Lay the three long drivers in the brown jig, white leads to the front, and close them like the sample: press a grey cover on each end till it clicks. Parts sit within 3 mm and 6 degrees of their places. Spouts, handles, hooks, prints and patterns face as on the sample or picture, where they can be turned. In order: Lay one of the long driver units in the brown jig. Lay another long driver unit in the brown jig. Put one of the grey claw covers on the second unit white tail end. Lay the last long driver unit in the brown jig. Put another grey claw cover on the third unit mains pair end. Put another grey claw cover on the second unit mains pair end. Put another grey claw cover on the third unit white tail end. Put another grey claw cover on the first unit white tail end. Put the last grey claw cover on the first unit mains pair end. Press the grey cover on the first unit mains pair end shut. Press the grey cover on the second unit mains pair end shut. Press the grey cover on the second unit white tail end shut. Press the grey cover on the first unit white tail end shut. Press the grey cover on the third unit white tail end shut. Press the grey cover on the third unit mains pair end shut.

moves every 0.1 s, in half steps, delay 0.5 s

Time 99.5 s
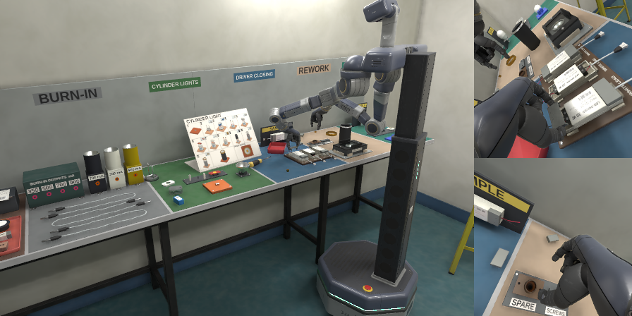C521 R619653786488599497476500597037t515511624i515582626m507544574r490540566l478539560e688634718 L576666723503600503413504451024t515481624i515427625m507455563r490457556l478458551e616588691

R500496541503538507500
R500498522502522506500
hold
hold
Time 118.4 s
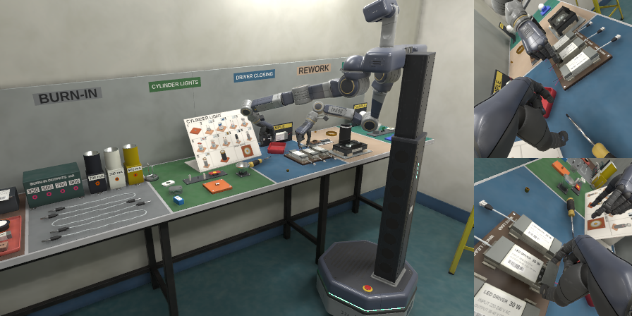C521 R592668731500600499413500451025t515519624i515572625m507545563r490542556l478541551e686632726 L538653714502600502413503451037t515489624i515417625m507456574r490460566l479461560e579581678

hold
hold
Rt501514498i502487497
Rt500505499i500496499
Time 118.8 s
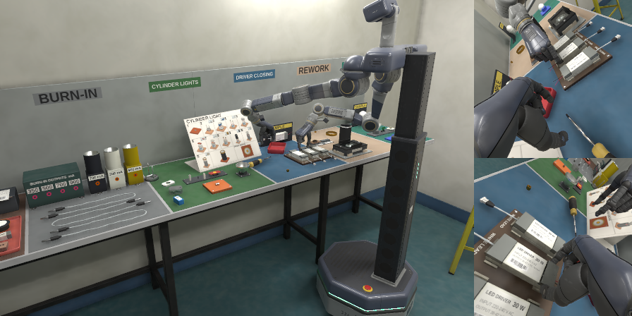C521 R593670731500600499413500451025t515519624i515572625m507545563r490542556l478541551e686632725 L538653714502600502413503451037t515489624i515417625m507456574r490460566l479461560e579581678

Rt500499500i500501500
Rt500498500i500502500
Rt500497500i500503500
Rt500496500i500504500
Rt500496500i500505500m500499505r500500503l500500503
Rt500498500i500503500m500498507r500499504l500499503
Rm500499508r500498507l501498506
Rt500501500m499500506l500499504
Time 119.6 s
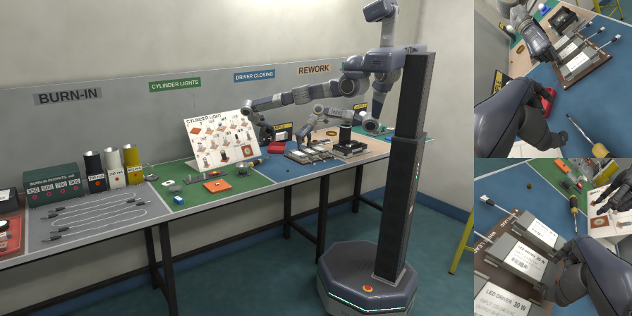C521 R593671731500600499413500451028t515517624i515575625m507545563r490542556l478541551e686632725 L538653714502600502413503451037t515489624i515417625m507456574r490460566l479461560e579581678

Rm499500505r500500504l500500503
Rr500500502l500500502
R502496499m500500502r500500502
R502480499
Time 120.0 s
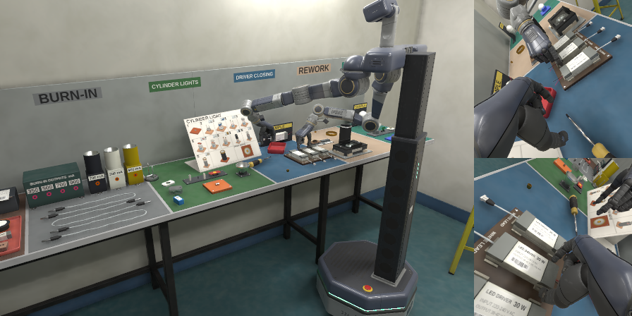C521 R593671731500600499413500451033t515514624i515579625m507543569r490541560l478540554e686632725 L538653714502600502413503451037t515489624i515417625m507456574r490460566l479461560e579581678

R502462499r500500502l500500501
R502442499498500501500r500500501
R502432499495498504500t500496500i500504500
R503444503488490512500l501499501
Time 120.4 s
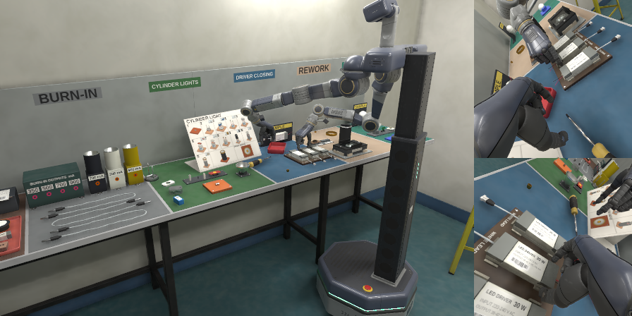C521 R593671731500600499413500451032t515514624i515579625m506543574r490541564l478540558e686632725 L538653714502600502413503451037t515489624i515417625m507456574r490460566l479461560e579581678

R503464507480484519500t500497500
R504486509473482524500
R504504509473482522500
R503522507479486517500
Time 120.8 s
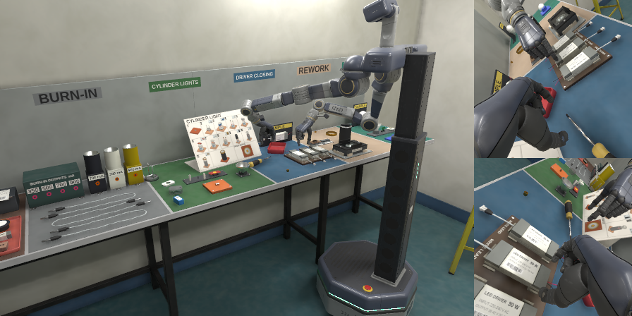C521 R593659731498600498413497450033t515514624i515580625m506544574r490540566l478540559e685631727 L538653714502600502413503451037t515489624i515417625m507456574r490460566l479461560e579581678

R502530504486492513500
R502522499
R502508499498500501500
hold
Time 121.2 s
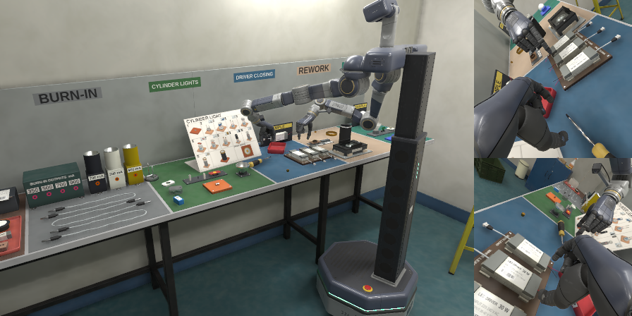C521 R593655732484596479422475442037t515511624i515583625m506544574r490540566l479539560e686631728 L538652714502600502413503451037t515489624i515417625m507456574r490460566l479461560e579581678

hold
R501498497
Rt516508501i500510499m500500505r500500501
Rt542528494i503532493m499511532r499500517l500499504
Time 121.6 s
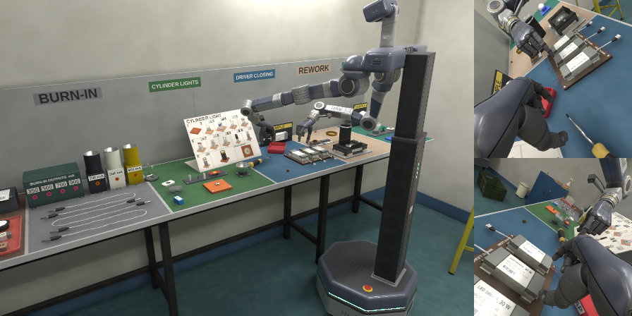C521 R592660733480594472426467442037t515511624i515583625m506544574r490540566l479539560e686631728 L538653714502600502413503451037t515489624i515417625m507456574r490460566l479461560e579581678

Rt554552478i506545484m497553551r496526548l496507529
Rt539568461i508544478m498598530r492578547l488541544
Rt499571453i509527483m500599496r493598518l477575526
Rt485548467i506513490r496578489l482573502
Rt486523483i504507493m501514491l495548483
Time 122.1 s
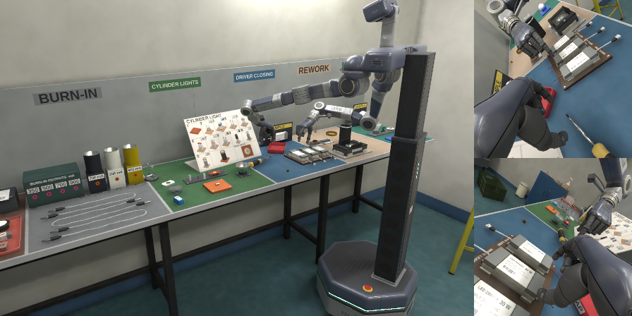C521 R592660733480594472426467442035t531518625i515594624m506543583r490540569l479538560e686631728 L538653714502600502413503451037t515489624i515417625m507456574r490460566l479461560e579581678

Rt497502499i498494506m500493506r500510491l499516488
Rt498485510i491464523m499455521r501480512l502498501
Rt490470514i491429527m500413501r504430513l506460515
Rt477458509i495421516m502407465r507404481l516426498
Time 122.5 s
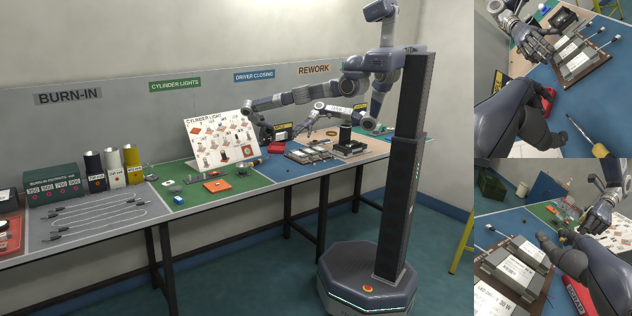C521 R592660733480594472426467442030t562597579i525638603m504647608r482631610l459604600e686631728 L538653714502600502413503451037t515489624i515417625m507456574r490460566l479461560e579581678

Rt468455496i499442502m502439454r506424454l517428469
Ri501469495r504466451l507457457
Rt486485494i500491498m501497489l505489470
Rt494496497i500495499m500499494r500500492
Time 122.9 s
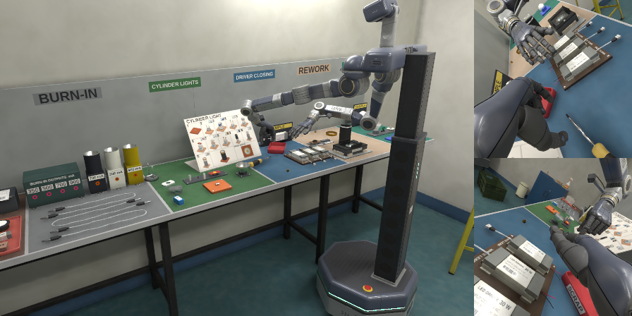C521 R592660733480594472426467442001t554590585i518607623m504604625r484616617l461610596e686631728 L538653714502600502413503451037t515489624i515417625m507456574r490460566l479461560e579581678

R502502499t498498499i499501500m500500495r500500497l501501497
R502522499i500498500m500500496
R501544497t499498499
R501544497
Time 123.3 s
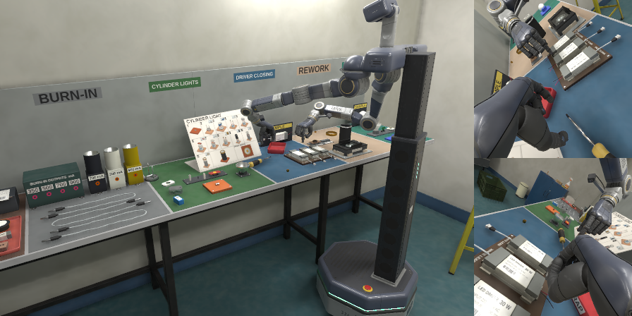C521 R592660733480594472426467442000t524547582i517549625m506543580r490540569l477538563e686631728 L538653714502600502413503451037t515489624i515417625m507456574r490460566l479461560e579581678

R501534497
R502532499
R502536499
R504538498
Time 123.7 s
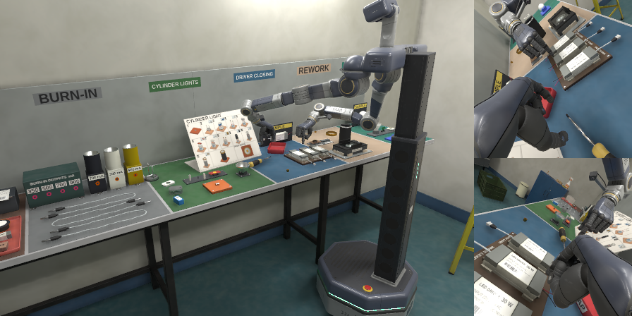C521 R592665733480594472426467442000t522545581i517549625m506543575r490540566l478539560e686631727 L538652714502600502413503451037t515489624i515417625m507456574r490460566l479461560e579581678

R502532499i499502501
R499504498502498495500e501498508
R493478494i499501500e501496513
R467468479
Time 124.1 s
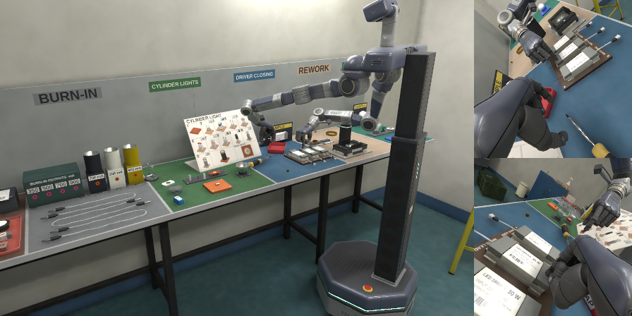C521 R592669733478593471426465442000t521544580i518547624m506543574r490540566l478539560e686631727 L538652714502600502413503451037t515489624i515417625m507456574r490460566l479461560e579581678

R445474462i500499500
R433492454
R435506458
R459518474
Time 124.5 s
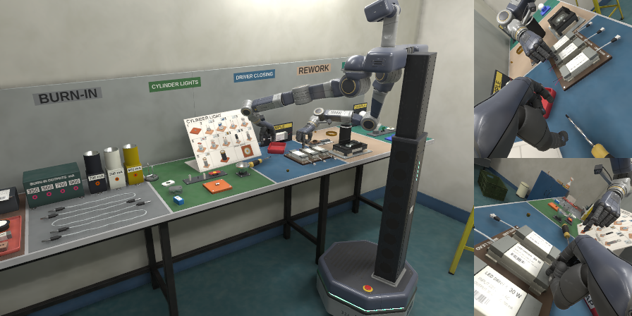C521 R592668733480594472426467441000t521544580i517549625m506543574r490540566l478539560e686631728 L537653714502600502413503451037t515489624i515417625m507456574r490460566l479461560e578581678

R486526493
R500532500
R504536500
R506538500
